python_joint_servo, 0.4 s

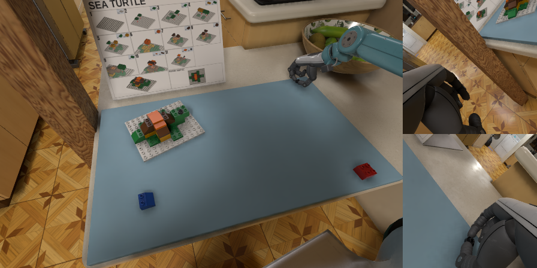R joints 81 69 -76 54 105 -44 -29, 593 -594 22, 0 -1 -100, 100 7 0, 3, tips 18 33 106, 18 60 108, 6 43 70. L joints 106 101 -89 129 89 -55 3, 429 381 135, 0 0 -100, -90 43 0, 16, tips 17 -25 107, 17 -69 108, 7 -43 74. Torso joints 171. Base. Head -24 52. Camera 199 -31 470, 56 -25 -79, -41 -91 0
right.servo_j([1.411, 1.207, -1.320, 0.941, 1.834, -0.777, -0.507])
right.gripper.move(0.003)
right.move_thumb(0.018, 0.033, 0.106)
right.move_index(0.018, 0.060, 0.108)
right.move_middle(0.006, 0.043, 0.070)
left.servo_j([1.850, 1.768, -1.556, 2.247, 1.562, -0.953, 0.047])
left.gripper.move(0.016)
left.move_thumb(0.017, -0.025, 0.107)
left.move_index(0.017, -0.069, 0.108)
left.move_middle(0.007, -0.043, 0.074)
torso.move(0.171)
base.move(0.000, 0.000, 0.000)
head.move(-0.419, 0.909)

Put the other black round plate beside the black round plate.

right.servo_j([1.455, 1.227, -1.309, 0.970, 1.795, -0.826, -0.470])
right.gripper.move(0.000)
right.move_thumb(0.018, 0.037, 0.104)
right.move_index(0.019, 0.055, 0.106)
right.move_middle(0.006, 0.043, 0.066)
left.gripper.move(0.015)
left.move_thumb(0.017, -0.026, 0.107)
left.move_middle(0.007, -0.043, 0.073)
